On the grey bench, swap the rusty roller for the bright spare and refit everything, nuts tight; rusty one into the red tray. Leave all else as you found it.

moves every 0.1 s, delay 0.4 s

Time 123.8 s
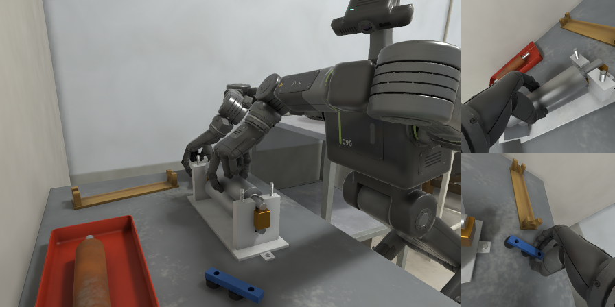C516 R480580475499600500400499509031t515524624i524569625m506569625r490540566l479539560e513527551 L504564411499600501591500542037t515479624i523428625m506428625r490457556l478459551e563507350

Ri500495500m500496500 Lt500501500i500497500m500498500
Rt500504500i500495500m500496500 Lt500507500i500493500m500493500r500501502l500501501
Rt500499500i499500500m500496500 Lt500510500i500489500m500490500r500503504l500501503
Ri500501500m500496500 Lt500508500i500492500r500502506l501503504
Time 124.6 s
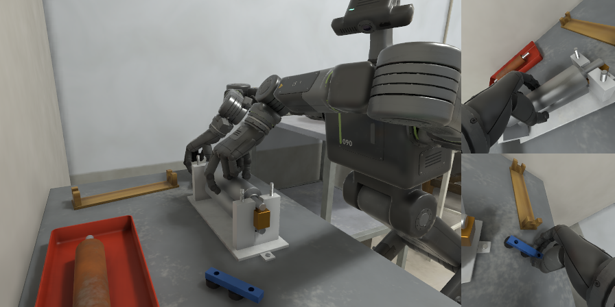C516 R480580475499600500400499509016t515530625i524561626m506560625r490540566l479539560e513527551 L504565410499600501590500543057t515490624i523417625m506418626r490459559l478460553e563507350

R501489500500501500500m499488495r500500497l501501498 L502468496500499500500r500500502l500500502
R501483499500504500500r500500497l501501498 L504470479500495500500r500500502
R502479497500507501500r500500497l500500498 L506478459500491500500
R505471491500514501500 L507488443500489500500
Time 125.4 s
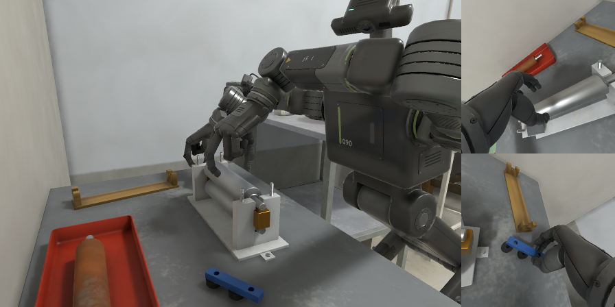C516 R480573474499600500401499516011t514533624i525559625m506560625r490540560l479540554e512525550 L505551400499600501587500550061t515491624i524416625m507415626r490460566l478461559e569502346

R523467459500529501500e497447433 L508508436500488500500e529513479
R523470457499530501500e508441430 L507516439499487500500e524514482
R522475459499530501500i498485494r500501499l500501499e517445436 L507527445499486500500e520517488
R519484465499527501500e518461446 L505535461499487500500
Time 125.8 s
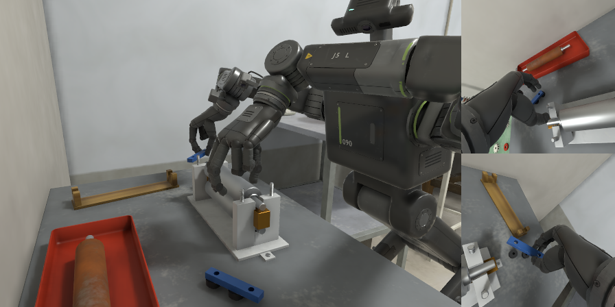C516 R484560466498600499411499546011t514534624i523559626m506560625r491541558l479540553e505513533 L507550376499600500579500561061t515491624i524416625m507415626r490459566l478461559e583504334

R514493474499522501500e517473457 L503540477499489500500
R508501486499515500500e512484474 L501532491499493500500
R503505496499509500500e507491487 L500520498
R501505501e504495495 L500508501
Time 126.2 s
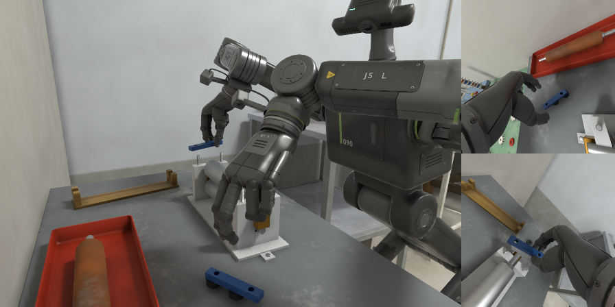C516 R494548447496600499441498581011t515534624i523560626m506560625r490542556l478541551e506492507 L510559349499600500565500576061t515491624i524416625m507415626r490459566l478461559e593509327

Re504495497 L501503502500499500500
Rt503526490r500501500e505494498
hold
R501499501499500500500e503496499
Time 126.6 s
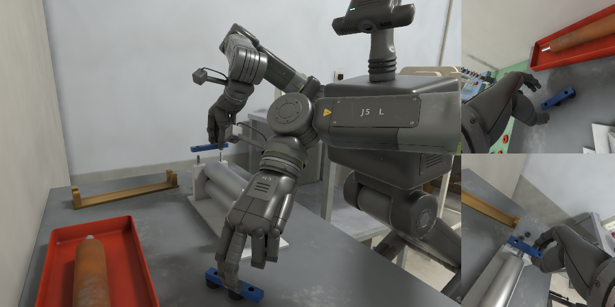C516 R496549441495600500458498591011t515534624i524560626m506560625r490542556l478542551e512484494 L510571345500600499558501581061t515491624i524416625m507415626r490459566l478461559e593515326

hold
hold
hold
hold
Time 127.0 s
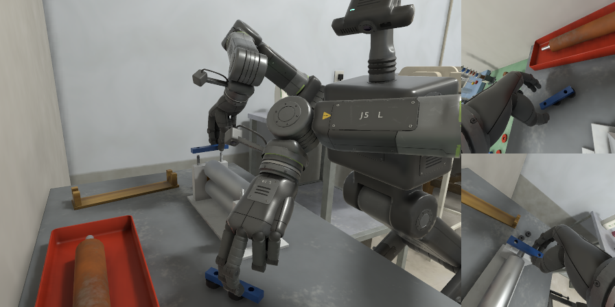C516 R497549441495600499458499591011t515533624i523559626m506560625r490543556l478542551e513482493 L510571345500600500557500582061t515491624i524416625m507415626r490459566l478461559e593516326

hold
R500498502
R500499503 L500498503
R500499503
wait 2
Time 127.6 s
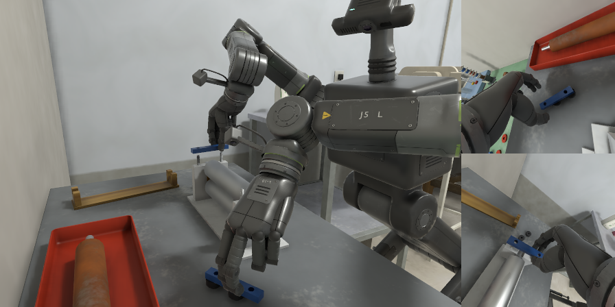C516 R497549441495600499458499591011t515533624i523559626m506560625r490543556l478542550e514481493 L510571345500600500557500582061t515491624i524416625m507415626r490459566l478461559e593515326

hold
R501502502500500501500e501499498
R501506502500501502500e503497496
R501507502e504496495
R500505501e504496496
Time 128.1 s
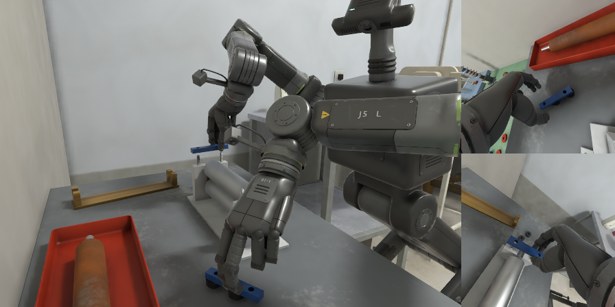C516 R496549441495600499458499591011t515533624i523559626m506560625r490543556l478542550e514481494 L510571345500600500557500582061t515491624i524416625m507415626r490459566l478461559e593515326

R500503501e502498497 L500498501
R501503501e500500498
R501503502e499501499
R500503502
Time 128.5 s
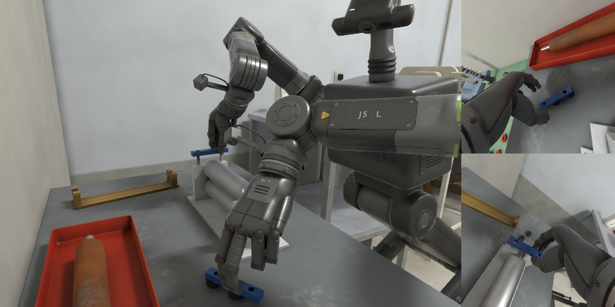C516 R496552442494600499459499591011t515533624i523559626m506560625r490543556l478542550e515480492 L510571345500600500557500582061t515491624i524416625m507415626r490459566l478461559e593515326

hold
hold
R501499501
hold
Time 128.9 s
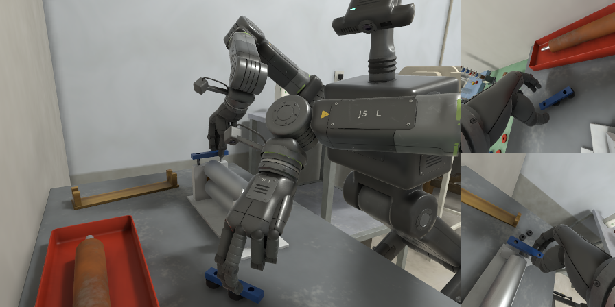C516 R496553442494600499459499591011t515533624i523559626m506560625r490543556l478542550e515480492 L510571345500600500557500582061t515491624i524416625m507415626r490459566l478461559e593515326

hold
R500501501 Lt500494500i500506500m500506500
R500503501 Lt500488500i500512500m500512500
R501506502 Lt500488500i500512500m500512500
R501507502 Lt500499500i499500500m500501499
R501506501 L501503502t501493499i499503500m500504499r500500499
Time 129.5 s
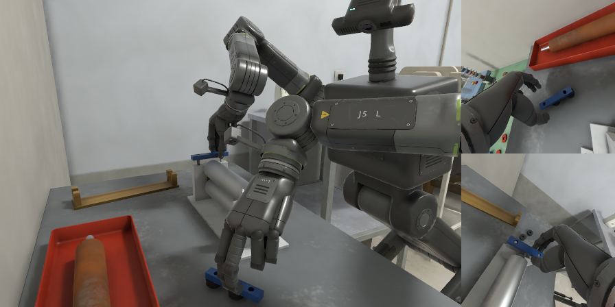C516 R496554442494600499459498591011t515533624i523559626m506560625r490543556l478542550e515480491 L510571345500600500557500582061t515491624i524416625m507415626r490459566l478461559e593515326

R500505501 L501508502t501500500i500502500m500503500r500500501
L501514501499500500500t500497500i500505500
L500516501t500497500m500501500r500500501
L500515501t501484497i499507499m500506498r500500498l501500498
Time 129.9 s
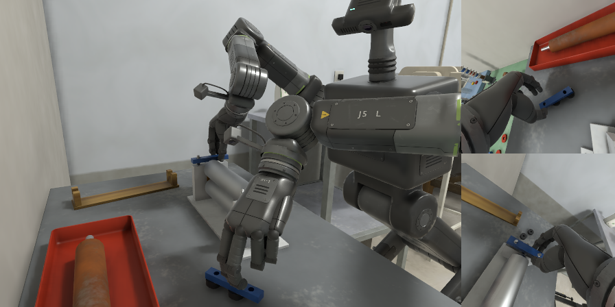C516 R496556442494600499459498591011t515533624i523559626m506560625r490543556l478542550e514481491 L510571345500600500557500582038t515480624i524427625m506427626r490459566l478461559e593515326

L500511501t499500500i500501500m500501500r499500500l501500500
L501505501t500492498i500505499m500505499r500500499l500500499
Lt499506502i501497501m500498501r500500501l500500501
Lt500504501l500500501
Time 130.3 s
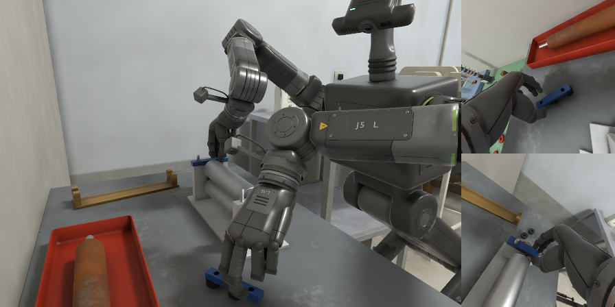C516 R496558442494600499459498591011t515533624i523559625m506560625r490543556l478542550e514482491 L510576345500600499557501582034t515478624i523429625m506429625r490460566l478461559e592518326

Lm500497501
R501500501t502520493i498488496m500492497 Lt500498500i500503500m500502500
Rt501507498i499496499m500497499 Lt500495500i500506500m500505500
Rt500499500i500501500m500501500 Lt500495500i500506500
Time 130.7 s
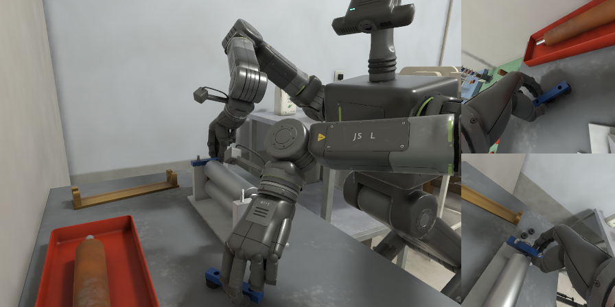C516 R496558442494600499459498591011t515533624i523559625m506560625r490543556l478542550e514482491 L510580345500600499557501582022t515470623i523433625m506433624r490460565l479461558e592519326

Rt500499500i500501500 Lt500496500i500506500m500505500
Rt500499500i500502500m500502500 Lt500496500i500506500m500505500
Rt500498500i500502500m500502500 Li500507500m500505500
Rt500494500i500507500m500506500r500499501l500499501 Lt500496500i500502499m500505500
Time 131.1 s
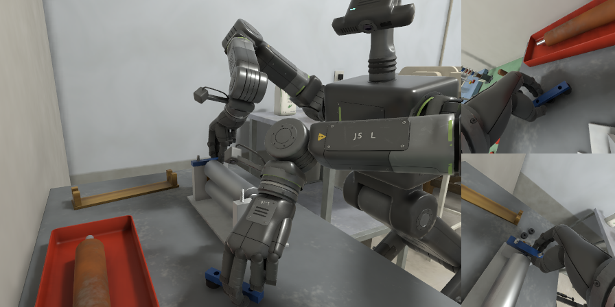C516 R496558442494600499459498591012t515533624i523559626m506560625r490543556l478542550e514482491 L510579345500600499557501582027t515474624i524432626m506432625r490460566l479461559e592519326

Rt501488500i500511500m500511500r500500503l501497503 Lt500496499i499504499m500502499
R500498501t501486500m500508500r500499504l500499504 Lt501484495i498508497m499506497r500500498l500500498
R501492501t501486500m500505500r500497504l500499503 Lt503474490i497513495m499510494r500500497
R501486501500499500500t502491500r500497504l500500505 Lt503472488i497515494m499512494l501500497
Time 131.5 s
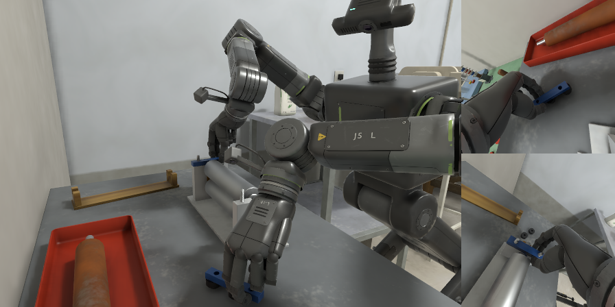C516 R496558442494600499459498591016t514531624i523562626m506562625r490543556l478542550e514482491 L510579345500600499557501582015t515469624i524439626m506438625r490460566l479461559e592519326

R501479503500496500500t501498500r500498504 Lt504472488i498516494m499513494r500500497
R500475506500491500500t500504501r500500502l501500504 Lr500500497l501499498
R495478514500483499500r500500502 L501494502r500500497l501499498
R489486522501476499500t500504500 L501490502r500500497l500500498
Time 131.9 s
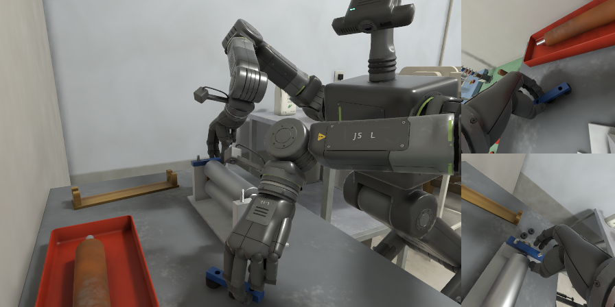C516 R496557442494600499459498591039t514519624i523573626m506572625r490541560l478540554e514481491 L510580345500600499557501582012t515467624i523441626m506440625r490460564l478461558e592519326

R483493529501471499500r500500502e501499547 L501485504500497501500i496515494l500500498
R481498532501470500500r500501501 L502481507500493501500r500499497l500500498
R481501534501469500500r500501501 L505474516500486501500
R481505533501470500500 L508468526500479501500t504473489l500499498e478481514
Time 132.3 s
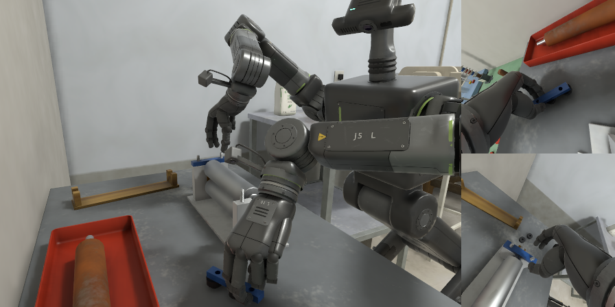C516 R496549444495600498447499585039t515519625i523573626m506572625r490539564l479539559e516478497 L510579345500600499557501582011t515467624i525441626m506440625r490460561l479460555e592519326

R483509530502470499500 L510465537500474501500r499499498e471476520
R485514526502470499500 L512464544500472501500e467467528
R489519520501469500500e501538549 L514465547500471502500e469456535
R492524516501470500500e501542544 L515466547500470502500i496516494r500498499l500499500e474449542
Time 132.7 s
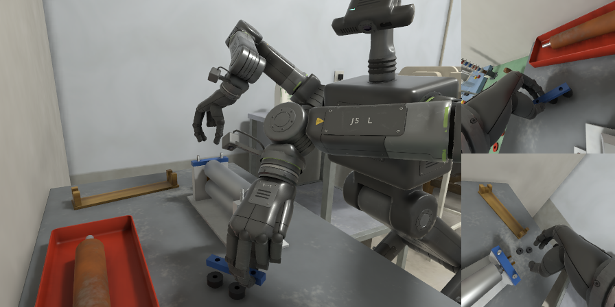C516 R489548456496600498417498556037t515521624i523573626m506573625r490540566l479539559e516480519 L511572348499600499549502587011t515467624i525441626m505440625r490459558l479460553e590516327

R494530512501470500500 L515468547501470501500e478449547
R496531508501470500500 L514471545501471501500e484452549
R499532504501472499500e504534524 L513480537501473501500e489460545
R500529501501477500500e502531518 L510490528500477501500e493470538
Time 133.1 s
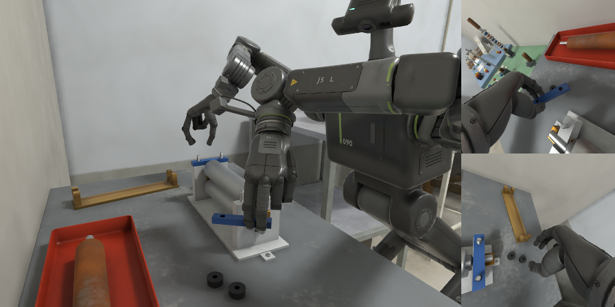C516 R483552465498600499403499523037t515521624i523573626m506573625r490540566l479539559e517490540 L514560362497600498518502598011t515467624i525441626m505440625r490458556l478459551e578503337

R500522500501484500500 L506499516501484501500e495482526
R501514499500491500500 L504505506501491500500e497492514
R501506499 L502504500501496500500e499495508
R502502499500499500500 Le500495507
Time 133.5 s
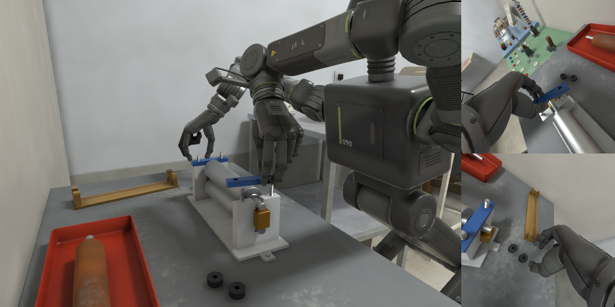C516 R480566470500600500403500476037t515521624i523573626m506573625r490540566l479539559e519505553 L521548382496600497474502596011t515467624i523441626m505441625r490457556l478458551e572484356

L501499500e502493507
Le502494506
hold
hold
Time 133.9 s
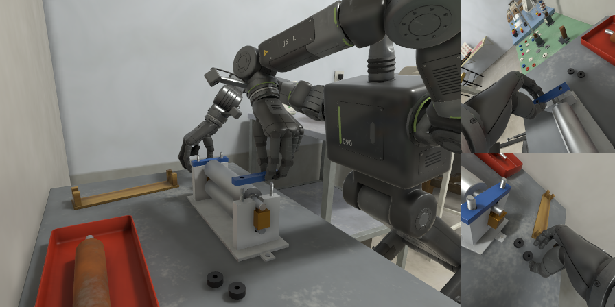C516 R480573470500600500408500460037t515521624i523573626m506573625r490540566l479539559e520511556 L522549386496600497458501591011t515467624i523441626m505441625r490457556l478458551e571479363

hold
hold
hold
R501498498 L503499499t502473489
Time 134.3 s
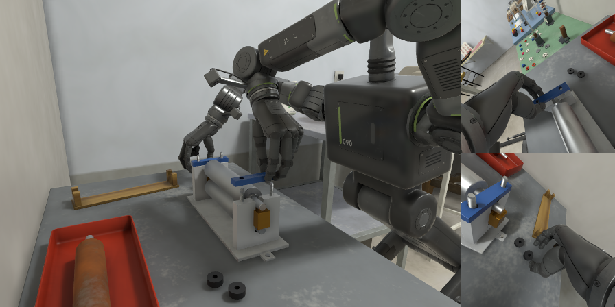C516 R480574470500600500408500460037t515521624i523573626m506573625r490540566l479539559e520511556 L522549386496600497458501591011t515467624i523441626m505441625r490457556l478458551e571477365

L503499498
R502498498 L502499498
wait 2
R501499500 L502502499499499502500
L502506498
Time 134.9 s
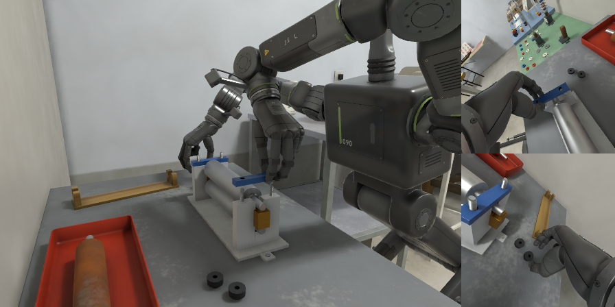C516 R480573470500600500408500460037t515521624i523573626m506573625r490540566l479539559e519511556 L522549386496600497459501591011t514467624i523441626m505441625r490457556l478458551e572477365

L502507498
L501505499500500501500
L501504500
L502505500
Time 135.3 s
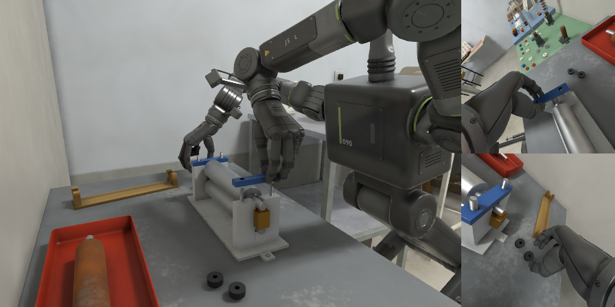C516 R480573470500600500408500460037t515521624i523573626m506573625r490540566l479539559e519511556 L522550386495600496458501591011t514467624i523441626m505441625r490457556l478458551e572477365

L502506500
L501507500
L501505499
hold
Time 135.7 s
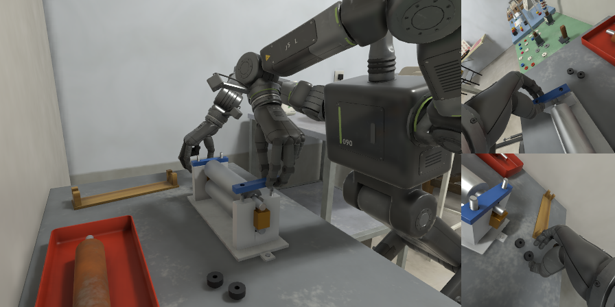C516 R480573470500600500408500460037t515521624i523573626m506573625r490540566l479539559e519511556 L522552385493600496458501591011t514467624i523441626m505441625r490457556l478458551e571478364

hold
hold
hold
hold
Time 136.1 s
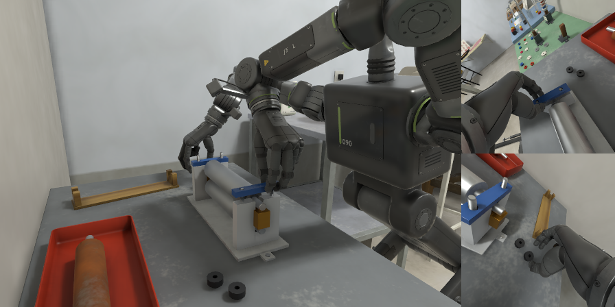C516 R480574470500600500408500460037t515521624i523573626m506573625r490540566l479539559e519511556 L522554385494600496458501591011t514467624i523441626m505441625r490457556l478458551e570479364

L501501499
L502504499
L502506499
L502507499
L501507499
L501506499
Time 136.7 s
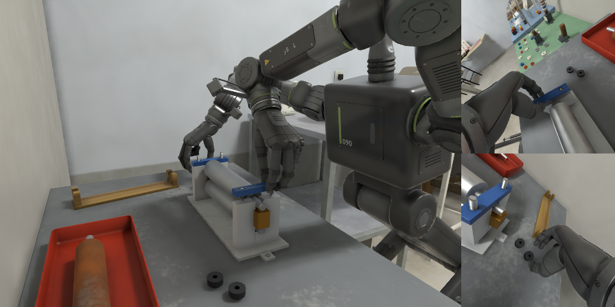C516 R480573470500600500408500460037t515521624i523573626m506573625r490540566l479539559e519511556 L522554385494600496458501591011t514467624i523441626m505441625r490457556l478458551e570479364

hold
hold
L501499499
Lm500511495
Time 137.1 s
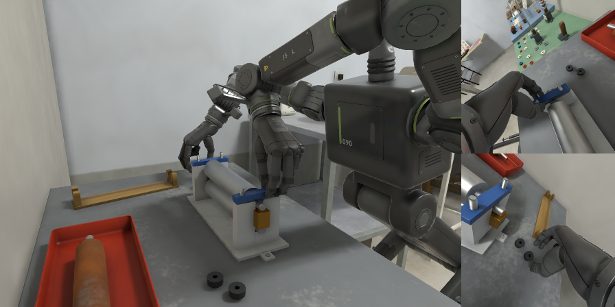C516 R480574470500600500408500460037t515521624i523573626m506573625r490540566l479539559e519511556 L522557385494600496458501591011t514467624i523441626m505441625r490457556l478458551e569480364

hold
hold
hold
hold
hold
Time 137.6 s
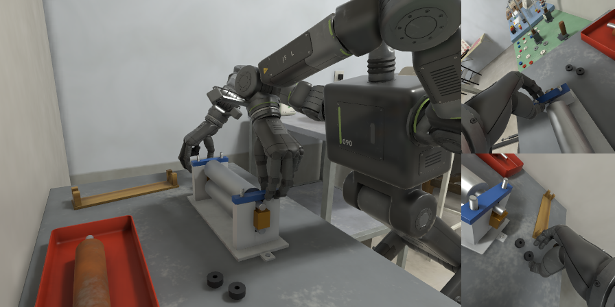C516 R480574470500600500408500460037t515521624i523573626m506573625r490540566l479539559e519511556 L522558385494600496458501591011t514467624i523442626m505441625r490457556l478458551e569480364

hold
Lt503474490i498515494
L502500499t501487496i499507497m500505498
Lt500501500i500499500m500500501
Lm500499500
Lt500501500i500498500m500498500
Lt500501500i500498500m500498500
Lt500502500i500497500m500496500
Lt501508500i500490500m500491500r500501502l500500502
Lt501510500i500489500m500490500r500502506l501502505
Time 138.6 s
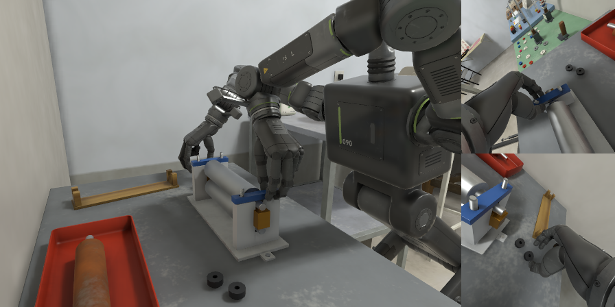C516 R480573470500600500408500460037t515521624i523573626m506573625r490540566l479539559e519511556 L522558385494600496458501591015t514470625i523440626m506440625r490457556l478458551e569480364

L502493500t501508500r500502504l501503504
L502487500t502507500i501496500m501497500r500502506l501502505
L501479499500503500500t501502500r500501505l500500503
L500476496500508500500t501500500l500500503
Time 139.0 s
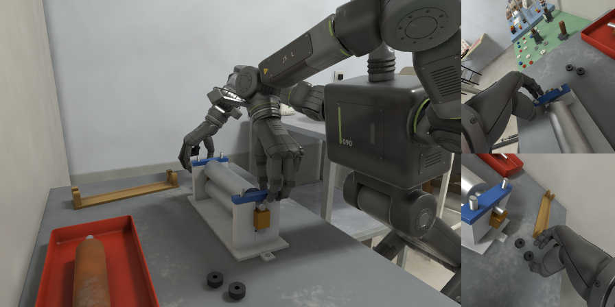C516 R480573470500600500408500460037t515521624i523573626m506573625r490540566l479539559e519511556 L522558385494600496458501591025t514473624i523433626m506433625r490457557l478458552e569480364

L496481485500516499500t500498500
L491491473500522498500r500500501
L486500463500527498500t500499500
L484505458500529499500e520508471
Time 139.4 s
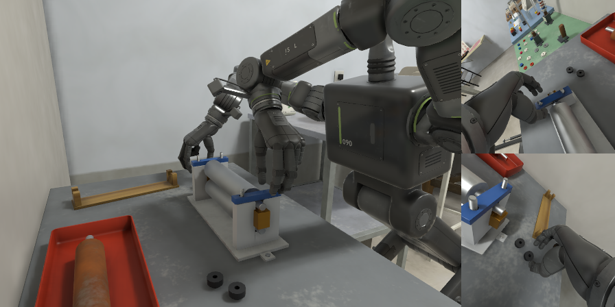C516 R480574470500600500408500460037t515521624i523573626m506573625r490540566l479539559e519511556 L523554385494600496459501591038t515481624i524427626m506428625r490460564l479461557e571479364

L483509457499529499500
L483511457499529499500
L484516460499529499500
L485520464500529499500
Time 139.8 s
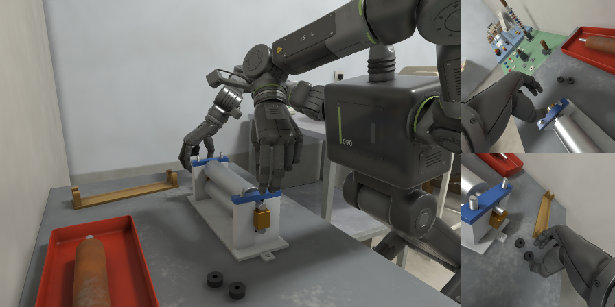C516 R480573470500600500408500460037t515521624i523573626m506573625r490540566l479539559e519511556 L518550374495600498492501600036t515479624i524427626m507428625r490460566l478461559e577479356

L488526470500529499500e517530470
L490530476500528499500e514534472
L494532483500526499500e513528478
L496530490500522500500e509527483
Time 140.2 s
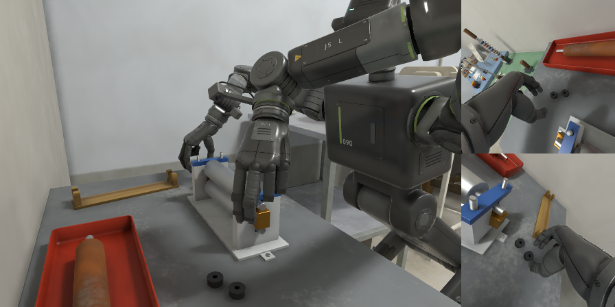C516 R480573470500600500408500460037t515521624i523573626m506573625r490540566l479539559e519511556 L511555357497600499532502595036t515479624i524427626m507428625r490460566l478461559e585484344

L499524496500515500500e507522487
L500515499500508500500e503519491
L501506500
L501503501500501500500
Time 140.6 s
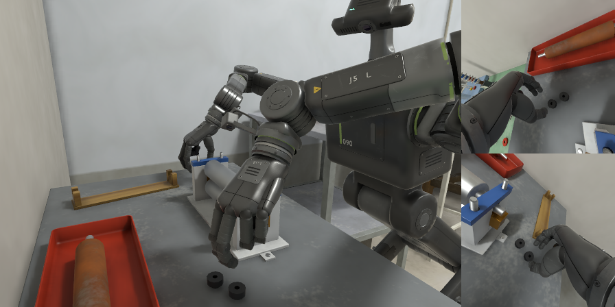C516 R480573469500600500408500460037t515521624i523573626m506573625r490540566l479539559e519511556 L507566349499600500561500579036t515479624i524427626m507428625r490460566l478461559e591496333

hold
hold
hold
hold
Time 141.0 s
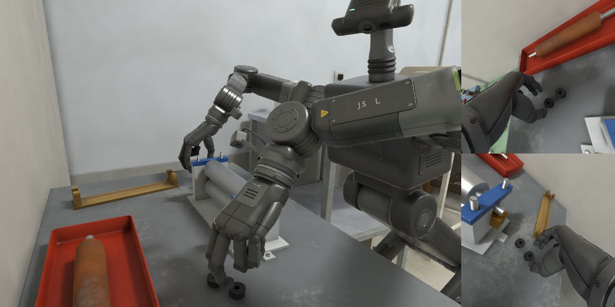C516 R480574469500600501408500460037t515521624i523573626m506573625r490540566l479539559e519511556 L506573348500600500573500569036t515479624i524427626m507428625r490460566l478461559e593503329

hold
hold
L501499501
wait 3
R501503500 L501503501
R500509500 L500508502
R500515500 L500515502
R500516500 L500517501500500501500
R501515500499500500500 L501515501
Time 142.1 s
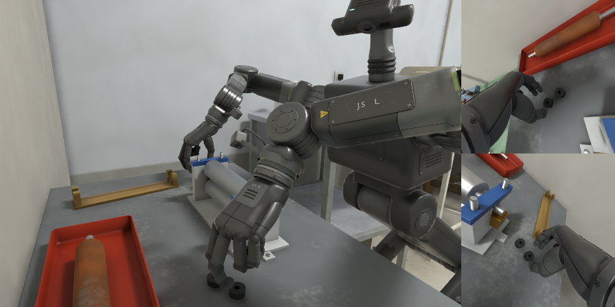C516 R480573470500600500408500460037t515521624i523573626m506573625r490540566l479539559e519511556 L506574348500600500573500569036t515479624i524427626m507428625r490460566l478461559e593503329

R501511500 L502511500
R501506501 L501505500
L501502500
hold
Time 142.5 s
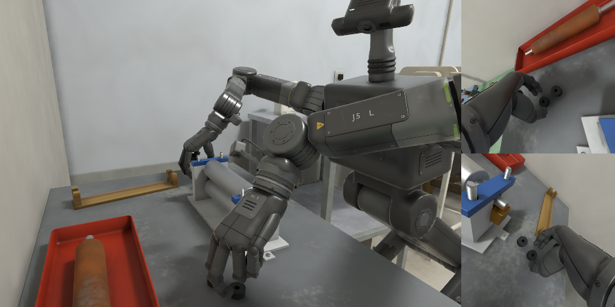C516 R480578470500600501408500460037t515521624i523573626m506573625r490540566l479539559e518513555 L506578348500600500573500569036t515479624i524427626m507428625r490460566l478461559e591506329

hold
hold
hold
hold
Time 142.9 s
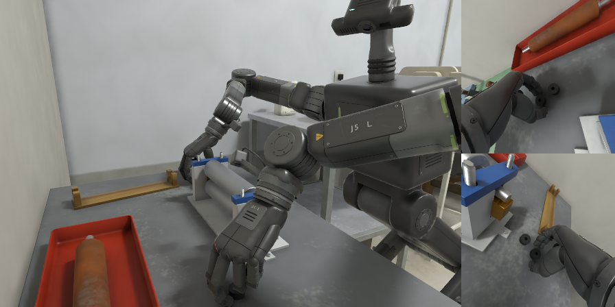C516 R480582470500600500408500460037t515521624i523573626m506573625r490540566l479539559e518515555 L506582349499600500573501569036t515479624i524427626m507428625r490460566l478461559e590508329

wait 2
Rt500505500i500493499m500495500 Lt500495500i500507499m500506500
Rt500510500m500490500 Lt500489500m500510500
Rt500510500m500490500 Li500506500m500505500
Rt500503500i500496500m500496500 Lt500496500i500504500m500505500
Rt499498500i500496500m500501500 Lt500502500i500504500m500501500
Rt499500500i500501500m500499500 Lt500497499i500501500m500503499
Rt500506499i500501500m500497499 Lt501490497i499501499m499504498r500500498l501500499
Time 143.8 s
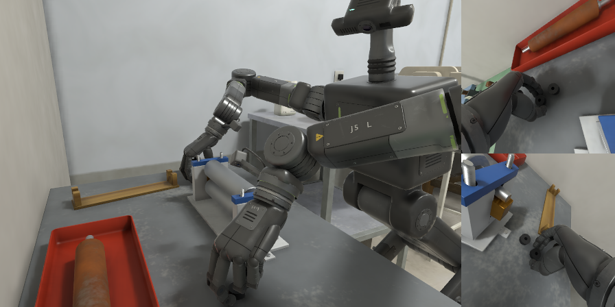C516 R480582470500600500408500460025t515527624i524567625m506566625r490540566l479539559e518515555 L506582349499600500573500569024t515472625i524433625m507435625r490460566l478461559e590508329

Rt501511498i500499500m500495499r500500497l500500497 Lt501486496i499502499m499505498r500500497l501500497
Rt501507499m500497499 Li499504499
Ri500497499m500495498r500500497 Lt500490498m500506498r500500497l501500497
Rt500506498i499496499r500500497l501500498 Li499505499r500500497
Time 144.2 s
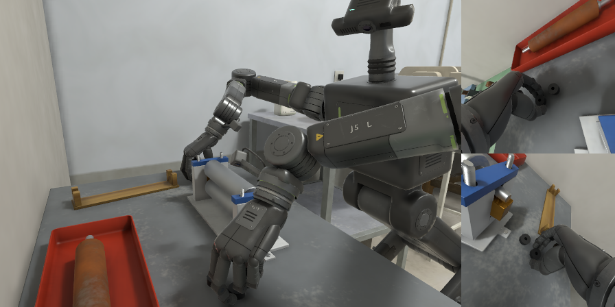C516 R480582470500600500408500460024t515526625i524566625m506565625r490540566l479539559e518515555 L506582349499600500573501569022t515472625i524436626m507435626r490460566l478461559e590508329

Rt500508498r500500497l501501498 Ll500500498
Rr500500497l501501498 Lt500490497r500500497l500500498
Rr500500497l500500498
R501496500l500500498 L501496500r500499497l500499498
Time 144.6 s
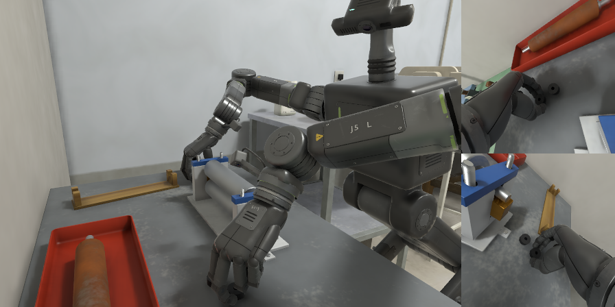C516 R480582470500600500408500460022t516529625i524566625m506564625r490540563l479540556e518515555 L506582349499600500573500569020t516470624i523435625m506435625r490460562l479461556e590508329

R501491500t500509498m500495499r500501498l500500498 L501490500
R502482499500496501500l500501498 L502480502500498500500e502489503
R504473496500491501500i500496499r499501498 L503470505500495500500r499499499l500499499e500483506
R508464489500484500500r499501499 L507461514500491500500e499477509
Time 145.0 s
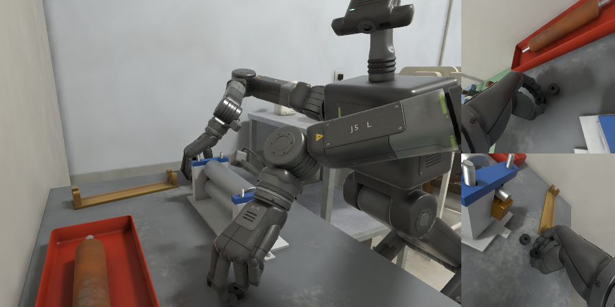C516 R480582470500600500408500460021t516529624i523566625m506564625r491540559l479540554e518515555 L506582349499600500573500569020t515470624i523435625m506435625r490460559l479461553e590508329

R514457480500478500500m499494498l500501499 L512455525500487500500
R520455471500475500500t500510498r500502499 L517455536500486500500r500499499l500499499
R524455465500474500500 L520458543500486499500
R525459463500474500500 L523464547500486499500e487470524
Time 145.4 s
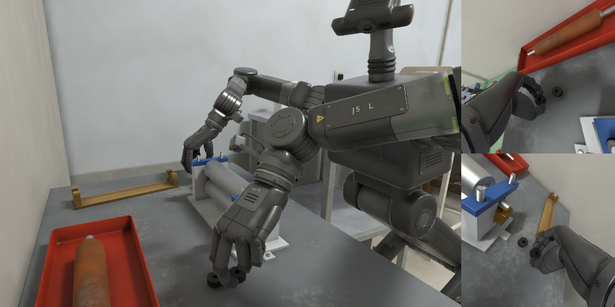C516 R481574468499600500412499453021t516529624i524566625m507564626r490541557l479541552e519513557 L507573350499600500569500572020t515470624i523435625m506435625r490459557l478459552e591504330

R526461462500473500500t500510497 L524466550500486499500e485469528
R524469466500474500500i499495499 L523471549500486500500e485471530
R520480472500477500500t500511497 L522479546501486499500
R513494481500483499500m500494497 L517490534501489499500
